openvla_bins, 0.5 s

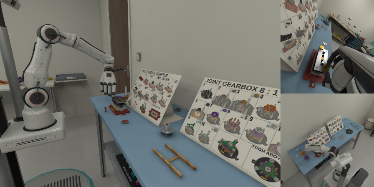R -201 34 1076, -1 97 22, 19 22 -96, 6, tips 22 45 154, 28 82 156, 9 63 99, -14 59 88, -30 57 79. Base. Camera 387, -1 -96 -26

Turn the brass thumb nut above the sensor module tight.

128 128 128 128 128 128 27 127 118 130 128 137 130 128 128 128 128 128 128 128 128 128 128 128 128
